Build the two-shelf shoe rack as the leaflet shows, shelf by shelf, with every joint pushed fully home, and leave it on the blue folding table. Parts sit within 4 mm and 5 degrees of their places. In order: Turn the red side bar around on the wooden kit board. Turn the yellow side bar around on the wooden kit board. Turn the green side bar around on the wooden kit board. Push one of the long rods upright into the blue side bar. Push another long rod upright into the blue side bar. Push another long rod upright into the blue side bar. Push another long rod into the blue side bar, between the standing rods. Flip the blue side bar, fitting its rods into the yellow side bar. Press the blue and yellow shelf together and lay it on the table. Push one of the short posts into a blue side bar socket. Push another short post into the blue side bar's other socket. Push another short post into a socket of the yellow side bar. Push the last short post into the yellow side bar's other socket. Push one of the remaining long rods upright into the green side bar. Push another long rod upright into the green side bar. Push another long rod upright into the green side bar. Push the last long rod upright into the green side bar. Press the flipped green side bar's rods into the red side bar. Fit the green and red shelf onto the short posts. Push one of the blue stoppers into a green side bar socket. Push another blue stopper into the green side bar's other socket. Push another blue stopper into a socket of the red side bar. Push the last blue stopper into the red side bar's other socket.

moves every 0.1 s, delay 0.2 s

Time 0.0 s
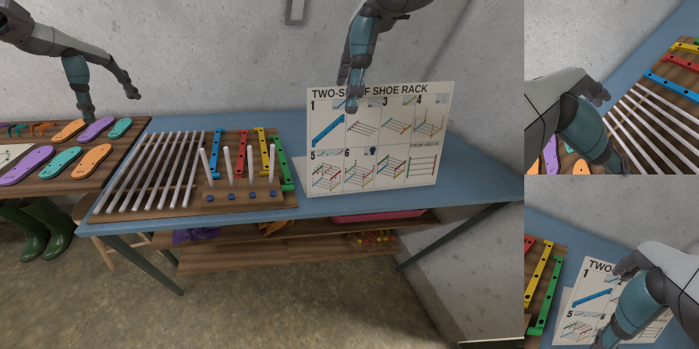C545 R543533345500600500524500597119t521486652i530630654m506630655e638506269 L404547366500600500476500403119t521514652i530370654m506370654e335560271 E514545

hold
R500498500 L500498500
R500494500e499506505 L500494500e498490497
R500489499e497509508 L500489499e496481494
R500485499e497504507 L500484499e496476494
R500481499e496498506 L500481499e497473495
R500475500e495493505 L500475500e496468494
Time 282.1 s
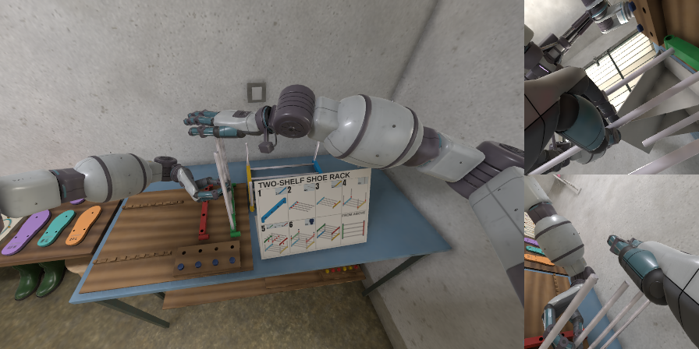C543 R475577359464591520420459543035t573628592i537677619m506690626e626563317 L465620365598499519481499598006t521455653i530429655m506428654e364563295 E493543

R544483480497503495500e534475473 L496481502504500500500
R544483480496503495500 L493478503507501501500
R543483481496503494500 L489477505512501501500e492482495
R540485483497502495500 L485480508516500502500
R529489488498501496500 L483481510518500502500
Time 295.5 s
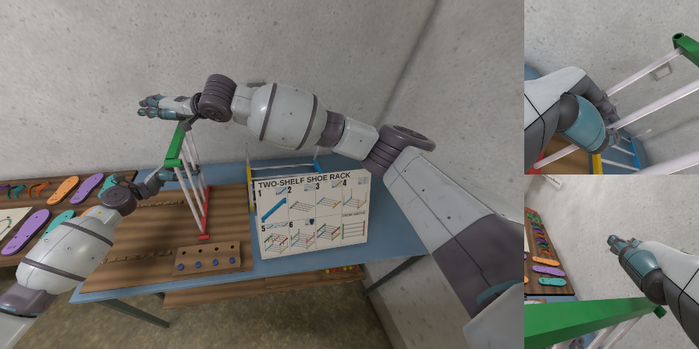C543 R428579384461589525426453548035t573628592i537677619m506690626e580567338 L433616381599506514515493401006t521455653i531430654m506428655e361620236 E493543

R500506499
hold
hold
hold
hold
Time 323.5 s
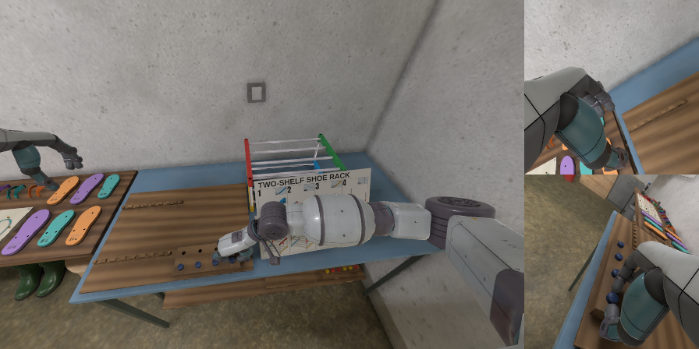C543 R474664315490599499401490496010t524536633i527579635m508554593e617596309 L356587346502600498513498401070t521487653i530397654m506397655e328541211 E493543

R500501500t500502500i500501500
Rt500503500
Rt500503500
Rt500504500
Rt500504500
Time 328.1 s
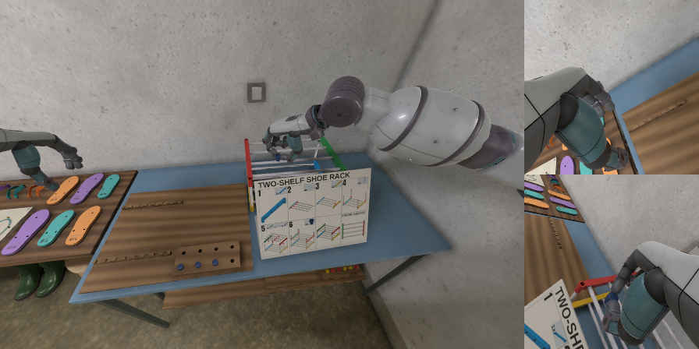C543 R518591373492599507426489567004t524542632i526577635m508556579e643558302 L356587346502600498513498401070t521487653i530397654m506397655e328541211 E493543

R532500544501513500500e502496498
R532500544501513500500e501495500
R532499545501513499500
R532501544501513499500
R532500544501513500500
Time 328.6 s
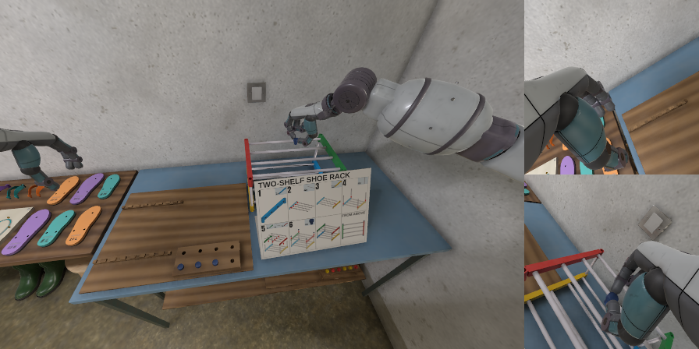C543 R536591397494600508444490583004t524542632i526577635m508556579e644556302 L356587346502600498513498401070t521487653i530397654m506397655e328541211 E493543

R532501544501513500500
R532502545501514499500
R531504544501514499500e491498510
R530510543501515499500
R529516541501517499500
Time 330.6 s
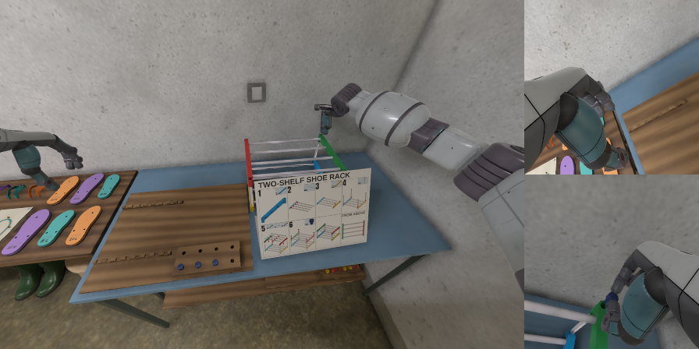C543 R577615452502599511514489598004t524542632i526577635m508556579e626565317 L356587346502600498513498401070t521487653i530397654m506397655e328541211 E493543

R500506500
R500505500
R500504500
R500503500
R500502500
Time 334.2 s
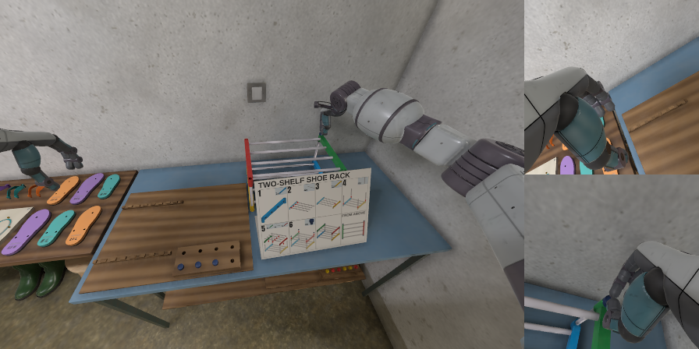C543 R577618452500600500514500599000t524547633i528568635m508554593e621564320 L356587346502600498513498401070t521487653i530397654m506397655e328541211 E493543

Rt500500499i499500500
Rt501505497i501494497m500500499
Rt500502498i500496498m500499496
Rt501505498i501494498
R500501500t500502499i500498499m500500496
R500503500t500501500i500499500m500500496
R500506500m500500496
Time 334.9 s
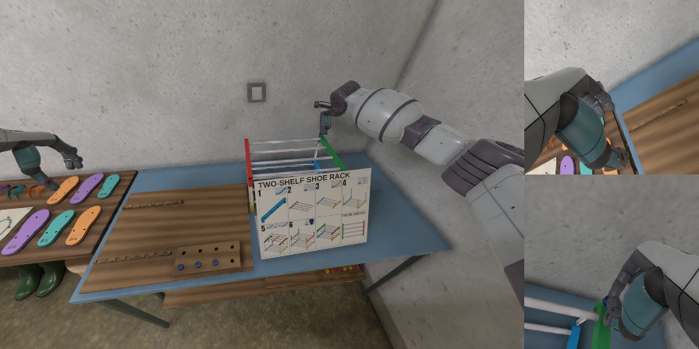C543 R577618452500600500514500599000t524549633i528564635m509554589e621564320 L356587346502600498513498401070t521487653i530397654m506397655e328541211 E493543

R500507500m500501497
R500509500
R500512500t501505497i501496498m500501500
R500514499t502514493i502488493
R501515499t504522488i504481488m500500499
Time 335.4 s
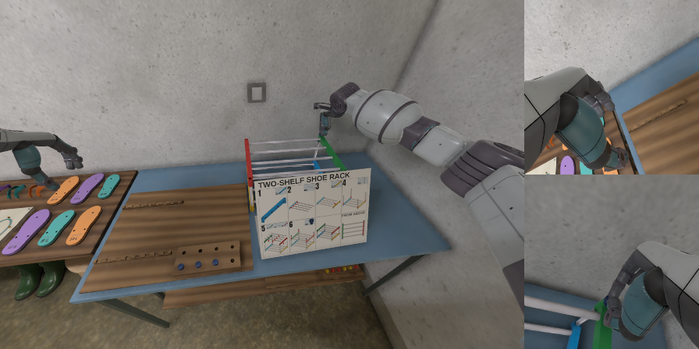C543 R577619452500600501514499599000t524548633i528565634m509555584e621566321 L356587347502600498513498401070t521487653i530397654m506397655e328542212 E493543

R501516500t504522488i504480488m500500496
R501516500
R501517500m500500496
Rm500501497
R502518500
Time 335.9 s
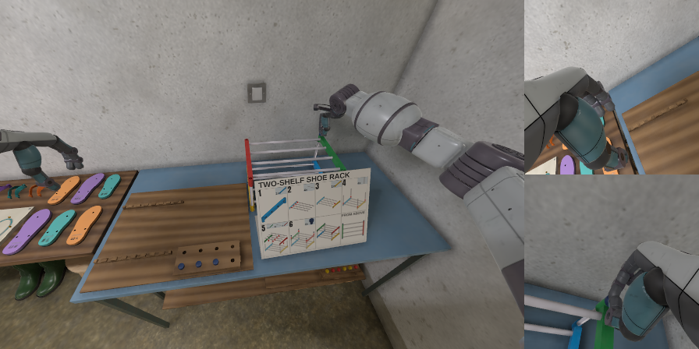C543 R576620453500600501514499599000t523550631i528564633m509555581e621566321 L356587347502600498513498401070t521487653i530397654m506397655e328542212 E493543

hold
hold
hold
hold
hold
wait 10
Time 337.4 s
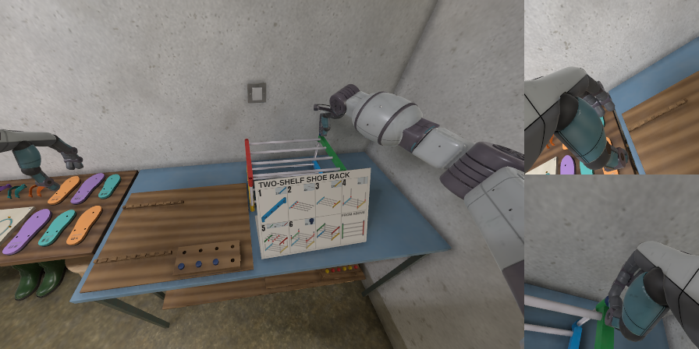C543 R576619453500600502514498599000t523550631i528564633m509556579e621566321 L356587347502600498513498401070t521487653i530397654m506397655e328542212 E493543

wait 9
Ri504481488
hold
hold
hold
R501516500t505519489i504482489
R501513500t504516492i503485492m500500499
R501507500t503512495i502489495
R500499499t503510496i502491496
R493490494499498500500t503504498i501498498m500499503
R482484487500496500500t502492501i499511501m500498509
R469487478500494500500t501483501i496519501m500500510
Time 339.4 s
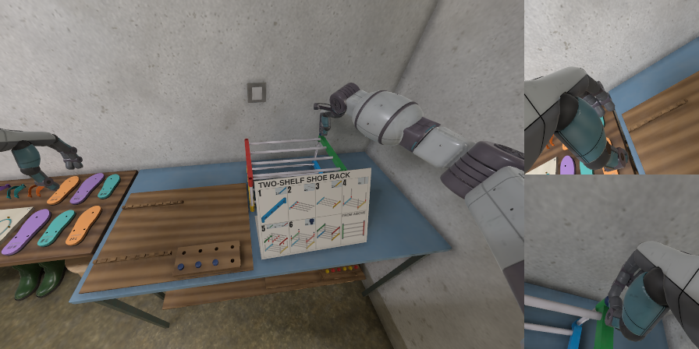C543 R576618451500600500513500599000t523550632i530563634m509556578e622565320 L356586346502600498513498401070t521487653i530397654m506397655e328541211 E493543

R460495471500492500500t501483502i497518502m500500511e507499494
R455501468500490500500t500489501i497511501m500500507e507501494
R454502468500490500500i498504500e504503496
R454505468499490501500m500500502e502505498
R454502468500489501500e500504499
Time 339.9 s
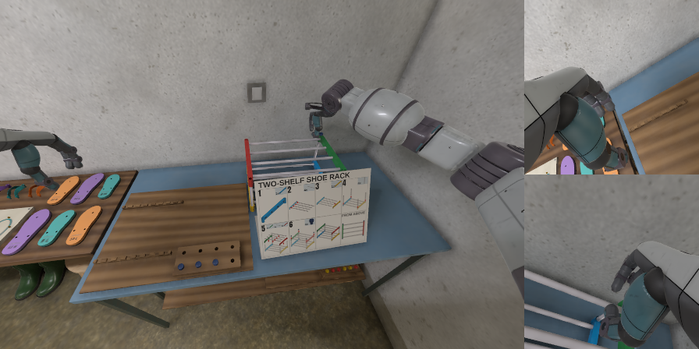C543 R557613438500600502499498600015t524534634i526583636m509554592e625565317 L356586346502600498513498401070t521487653i530397654m506397655e328542211 E493543

R454502468500489501500e498505500
R453501468500490501500e495504502
R454503467499490500500e493505504
R454502468500490500500e492505505
R453503468500490501500e490506506
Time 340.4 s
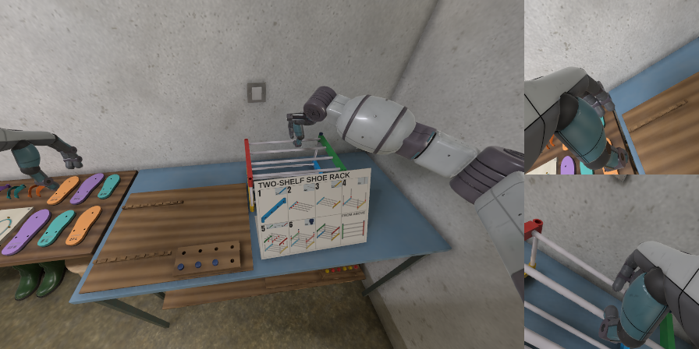C543 R531613421499600503480497598015t524533634i526583635m509554593e624567318 L356586346502600498513498401070t521487653i530397654m506397655e328542211 E493543

R454502468500490501500e489506506
R454501468500490501500e487505507
R454501468500490501500e484505509
R454502468500490500500e483506510
R454502468500490500500e481506510
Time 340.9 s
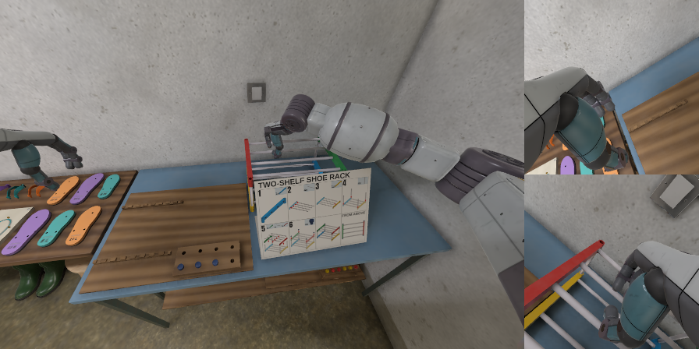C543 R506614404498600504462496593015t524533634i526583635m509555593e617570321 L356586346502600498513498401070t521487653i530397654m506397655e328542211 E493543

R454501469500490501500e479506510
R454500468500490501500e478506511
R455503467500490501500e477507510
R459504466500490501500e478507509
R468508463500490501500e486509504
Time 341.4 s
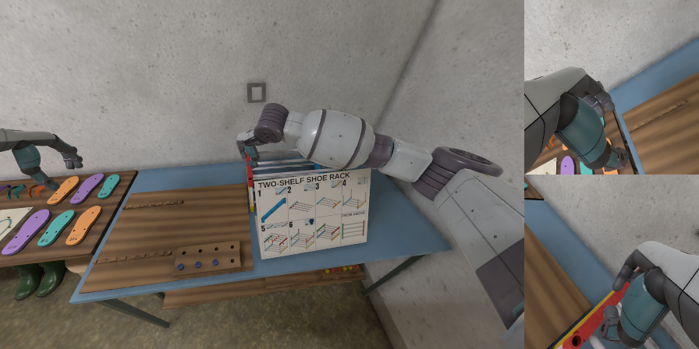C543 R481614386497600504446495584015t524533634i526583635m509555593e606573327 L356587346502600498513498401070t521487653i530397654m506397655e328541211 E493543

R478517457500490500500e493514499
R487521454501491500500e501515494
R492525452500491501500e505517491
R494528451500491501500e506519490
R494528451500491500500e504519490
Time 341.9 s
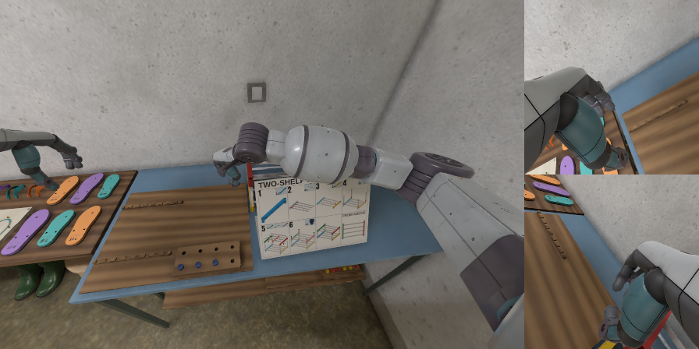C543 R467621364496600505432493573015t524533634i526584635m509555593e603580326 L356587346502600498513498401070t521487653i530397654m506397655e328541211 E493543

R493526451500491500500e502518490
R493527451500491500500e501519490
R494527451500491501500e500521490
R494527451500491501500e499521490
R494526452500491500500e497521490
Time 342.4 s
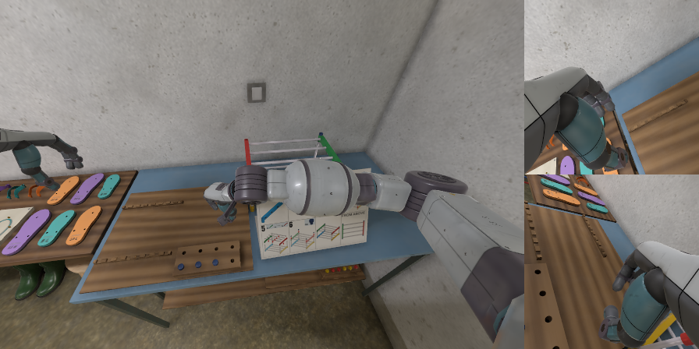C543 R464636337494600505420492560015t524533634i526584635m509555593e604591321 L356587346502600498513498401070t521487653i530397654m506397655e328542211 E493543

R494526454500492500500e495521490
R495528462500493500500e496520490
R496528474500495500500e498518490
R498527487e500514490
R499526495
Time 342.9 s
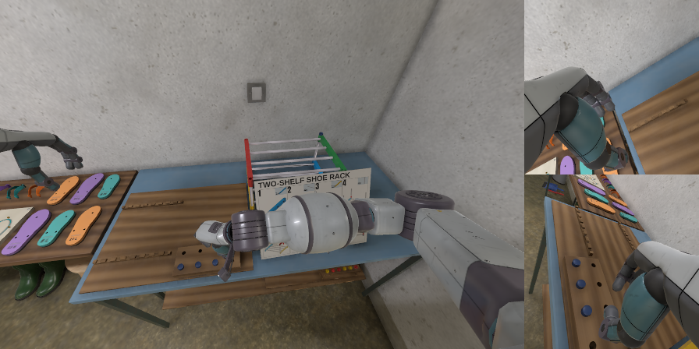C543 R460650314493600505413491548015t524533634i526583635m509555593e602602316 L356587346502600498513498401070t521487653i530397654m506397655e328541211 E493543

R500519500
R500512500
R500506500
hold
hold
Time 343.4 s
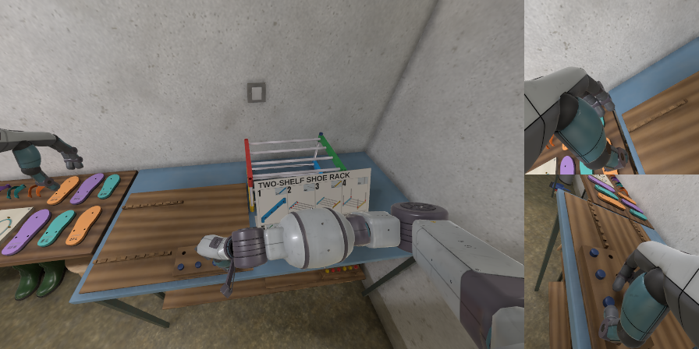C543 R460660312493600505412491547015t524533634i526584635m509555593e602606312 L356587346502600498513498401070t521487653i530397654m506397655e328542211 E493543

hold
R500499502
R500500504
R499504503
R499509501
R500509500
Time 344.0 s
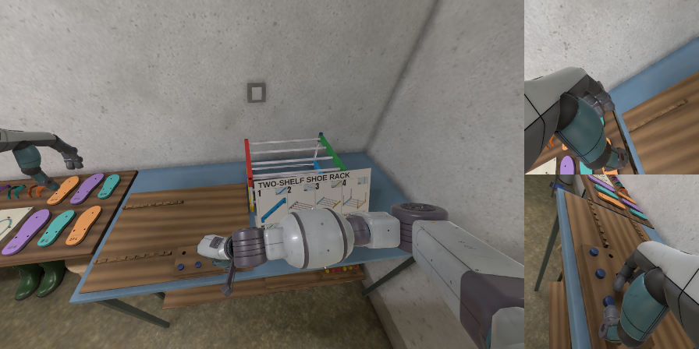C543 R460661313493600505412491547015t524533634i526584635m509555593e602606312 L356587346502600498513498401070t521487653i530397654m506397655e328542211 E493543

R500507500
hold
Rt500499500
R500502500
hold
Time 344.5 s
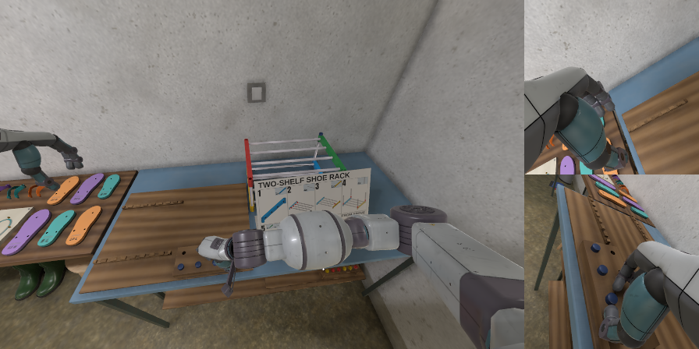C543 R460664313493600505412491547015t524533633i526584635m509555593e602608312 L356587346502600498513498401070t521487653i530397654m506397655e328542211 E493543

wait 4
Rt500501501i500498500
Rt500504500i501495500
hold
Rt500504500i501495500
R500501500i500495500
Ri500495500
Rt500502500i500495500
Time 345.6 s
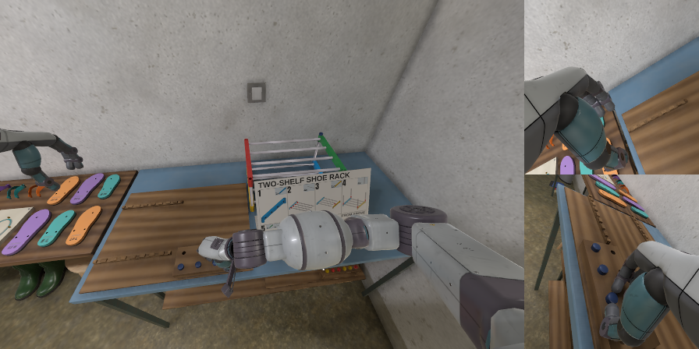C543 R460664313493600505412491547009t524537633i527578635m509555593e602608312 L356587346502600498513498401070t521487653i530397654m506397655e328542211 E493543

Rt500502501i500501500
Rt500503501i500501500
Rt500499500i500498499
Rt500501499i501495498m500500498
Rt500502499i501493498m500499496
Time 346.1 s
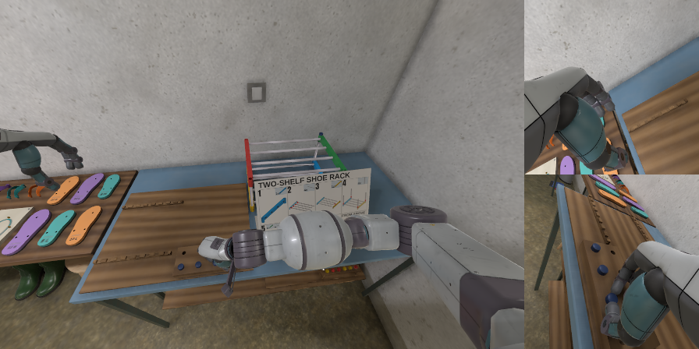C543 R460664313493600505412491547006t524539633i526576636m509555593e602608312 L356587346502600498513498401070t521487653i530397654m506397655e328542211 E493543

Ri501495498
Ri501495499m500500496
Rm500500496
Rt501503499m500500496
R501502500m500500496
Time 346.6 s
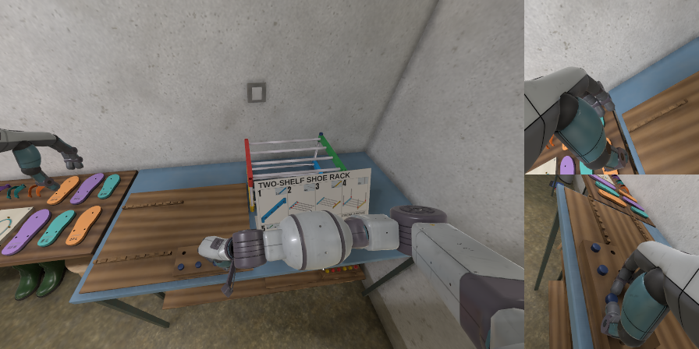C543 R460664313493600505412491547004t524539633i527574635m509554588e602608311 L356587346502600498513498401070t521487653i530397654m506397655e328542211 E493543

hold
Rm500500496
hold
R501501499m500500496
hold
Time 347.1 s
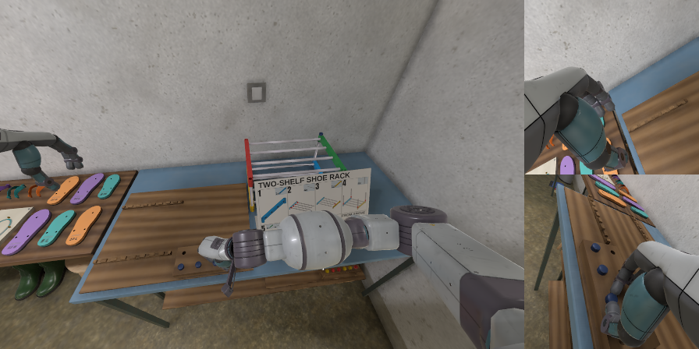C543 R460664313493600505412491547004t524540633i527574636m509554582e602608311 L356587346502600498513498401070t521487653i530397654m506397655e328542211 E493543

hold
R501499499m500502499
R501496500
R500490500
R501483500t500504499i500495498
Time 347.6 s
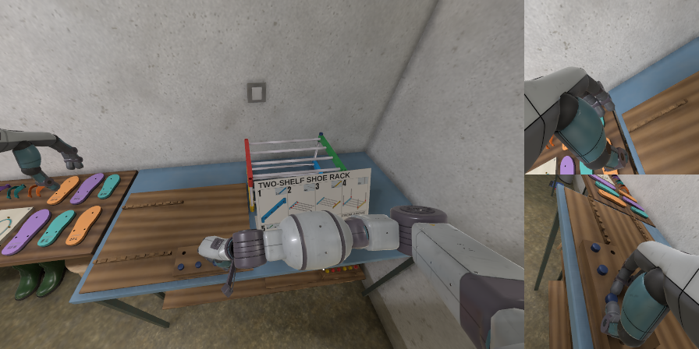C543 R460664313493600505412491547005t524539633i527574636m509555579e602607312 L356587346502600498513498401070t521487653i530397654m506397655e328542211 E493543

R505472502500499500500
R510463506500498500500t500503499i500497499m500500501e511475512
R518457511500497501500m500499502e520466511
R525456515500497500500m500499503e528461508
R530456517499496500500t501504499e532457504
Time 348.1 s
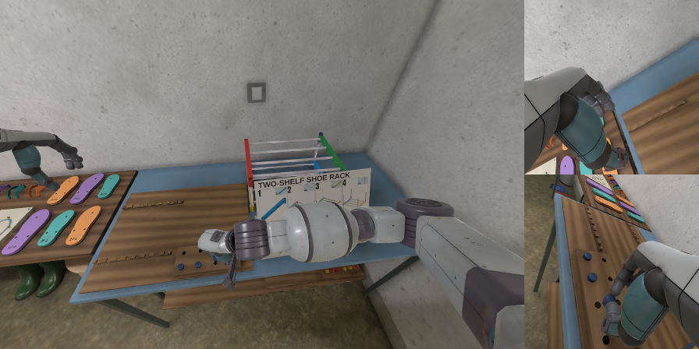C543 R463650315492600505411491545004t524539633i527572636m509556579e607597316 L356587346502600498513498401070t521487653i530397654m506397655e328542211 E493543

R531456518499496500500t501504498i501496498m500500501e533456500
R531457518499496500500t501505498m500500499e533457496
R530456519500496500500m500501498e532457494
R530457518500495500500
R531456518499495500500m500500498
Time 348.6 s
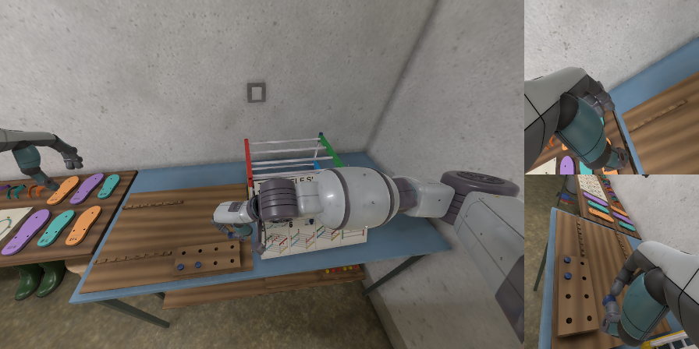C543 R479626324492600504408490539004t525540633i527572636m509555581e625575315 L356587346502600498513498401070t521487653i530397654m506397655e328542211 E493543

R531456519499496500500
R531457519499496500500
R532459519499496499500
R533462520500496500500
R537473522500496500500e524480476
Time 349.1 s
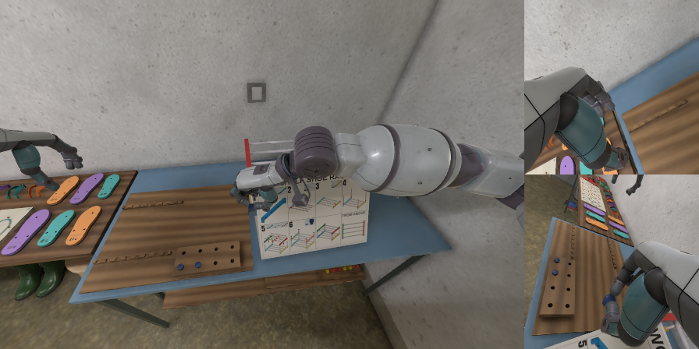C543 R496602333491600503406490531004t525540633i527572636m509555579e640556306 L356587346502600498513498401070t521487653i530397654m506397655e328541211 E493543

R542484525499496500500e523485474
R546493528499495500500
R548499529500495500500
R549501529500496499500
R549500529500496499500
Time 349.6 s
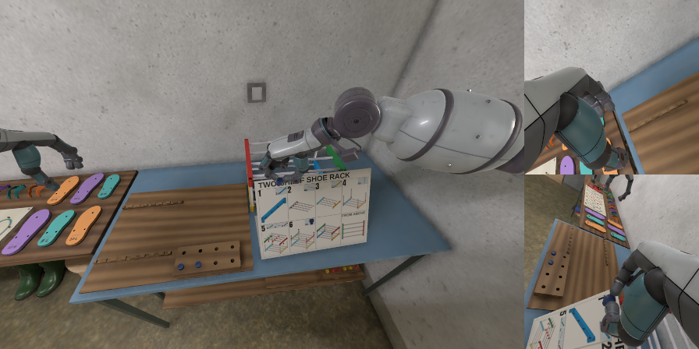C543 R518592346490599503403490523004t525540633i527572636m509555579e652550292 L356587346502600498513498401070t521487653i530397654m506397655e328542211 E493543

R548500528500495500500e511496483
R548500528500495500500
R548500529500495499500
R548501529499495499500
R548501529499496499500
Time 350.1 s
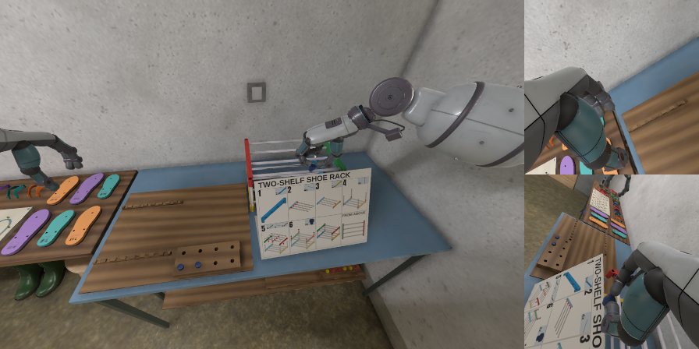C543 R544592361489599502402489515004t525540633i527572636m509555579e658549283 L356586346502600498513498401070t521487653i530397654m506397655e328541211 E493543

R548503528500496499500e500499499
R545509526500495499500e499499502
R541517524500494499500
R535530522500494499500
R530535520500494499500
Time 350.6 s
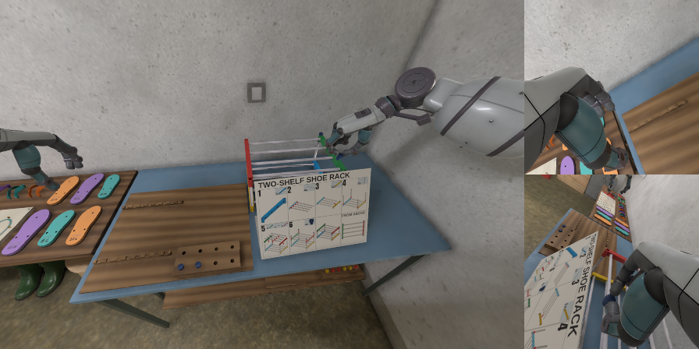C543 R570594376489599500401489506004t525540633i527572636m509555579e658551283 L356587346502600498513498401070t521487653i530397654m506397655e328542211 E493543

R523538514500495499500
R515533509500497499500
R507523504
R501513501501499499500i500497499
R499505500t500504498m500500501
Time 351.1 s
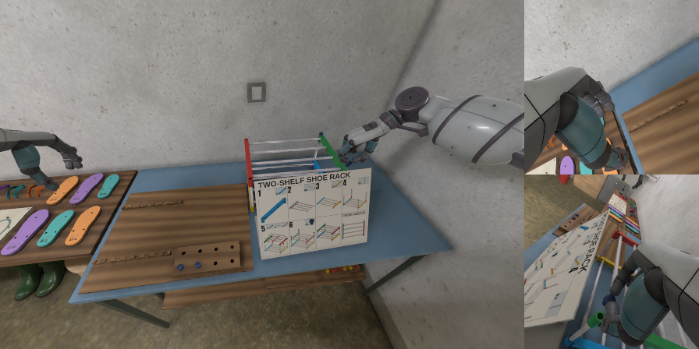C543 R583612383488599499401488497004t525540633i527572636m509555579e655556285 L356586346502600498513498401070t521487653i530397654m506397655e328541211 E493543

Rt500503499i500498500m500500503
Ri500498499m500499504
Rm500499504
Rm500500503
R501501501
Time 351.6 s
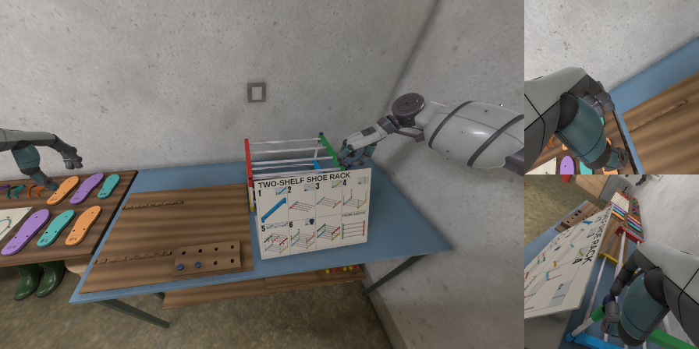C543 R583614383489599500401489496003t524540633i527572636m509555582e655557286 L356586346502600498513498401070t521487653i530397654m506397655e328541211 E493543

R502502503
R502504504e498498504
R501505504
R500504502
R500505501
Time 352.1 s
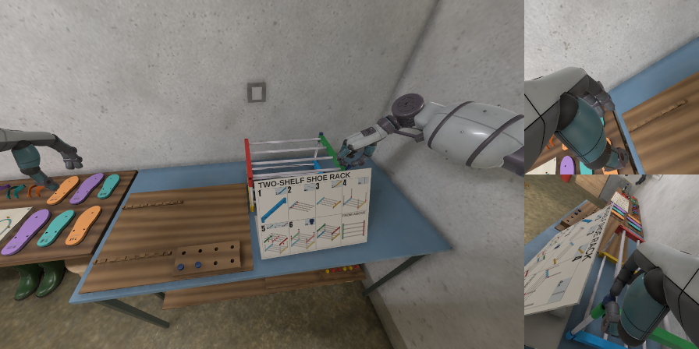C543 R583615385489599500401489496004t524540633i527572636m509555584e654557287 L356586346502600498513498401070t521487653i530397654m506397655e328541211 E493543

R501504500
R501503500
R500502500
R500502500
R500502500
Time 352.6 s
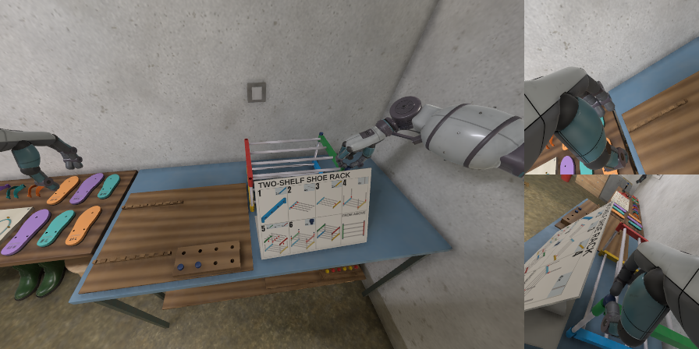C543 R584617385489599500401489496003t524540633i527573636m509555584e654557287 L356586346502600498513498401070t521487653i530397654m506397655e328541211 E493543

hold
hold
hold
R500501500t501505498i501496498m500500501
R500503500i501495498
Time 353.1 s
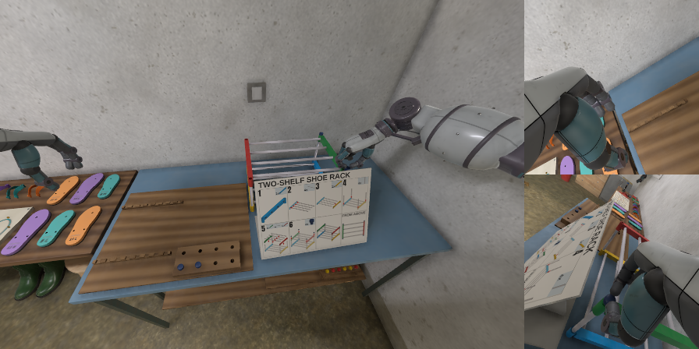C543 R584618385489599500401489496003t524540633i527573636m509555584e654557287 L356587346502600498513498401070t521487653i530397654m506397655e328541211 E493543

R500504500t500502499i500498499m500499500
R501505500t500499500i500501500m500500499
hold
Rt500498500i500501500
R500499500t500498500i500501500
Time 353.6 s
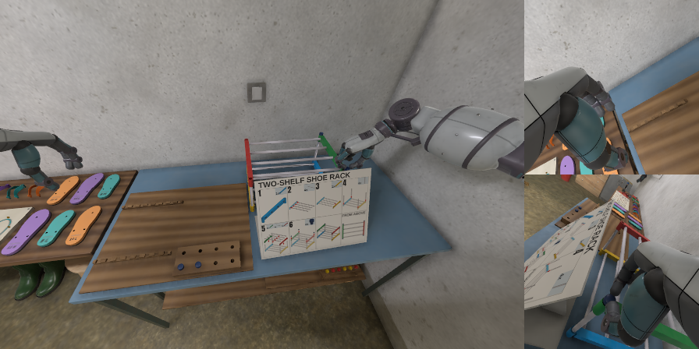C543 R584619385489599500401489496004t524540633i527574636m509555584e654558287 L356587346502600498513498401070t521487653i530397654m506397655e328541211 E493543

R500497500500500499500t500496500i500503500
R499495499500500496500t500495500i499507499m500500503
R498495499500500494500t500497500i499506499m500499506
R498497500500500493500t500500501i499503499m500500507
R498499500500500494500t500501500m500500505
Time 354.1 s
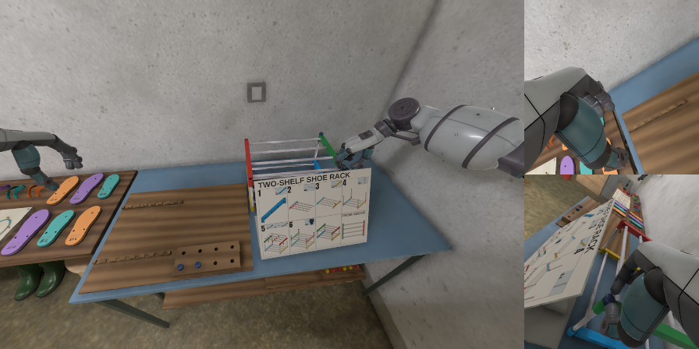C543 R584618385493600500400493496011t524535633i526579636m509555585e654557288 L356586346502600498513498401070t521487653i530397654m506397655e328541211 E493543

R499500500500500496500t500501500m500500503
hold
Rm500500501
Rt500501500i500499500
Rt500504500i501495500
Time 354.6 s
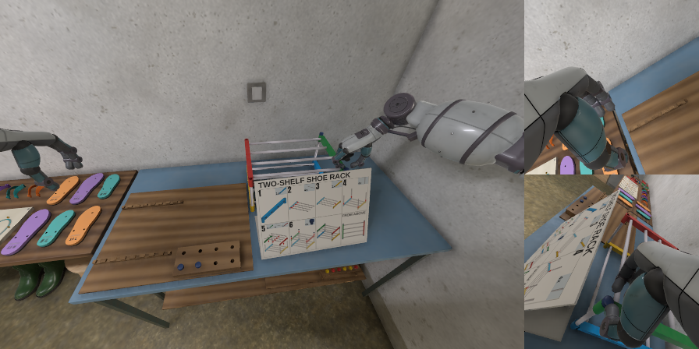C543 R583617385500600500400500496011t524536633i526580635m509554592e653556289 L356586346502600498513498401070t521487653i530397654m506397655e328541211 E493543

hold
Rt500504500i501495500
Ri500495500
Rt500502500i500495500
Rt500503500i500495500
Rt500503500i501495500
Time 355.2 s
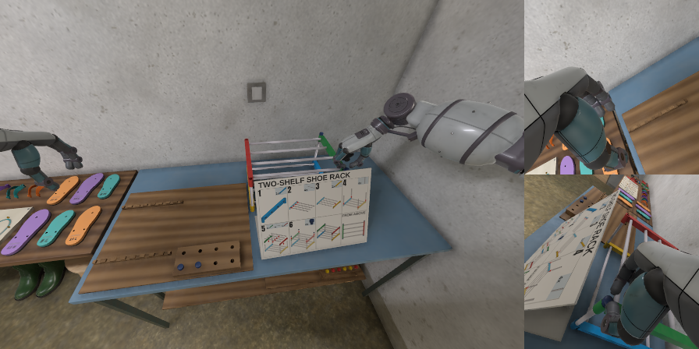C543 R583617385500600500400500496003t524540633i527573635m509554592e653556289 L356587346502600498513498401070t521487653i530397654m506397655e328541211 E493543

Rt500504500i501495500
Rt500504500i501495500
Rt500504500i500497500
Rt500504500
Rt500504500
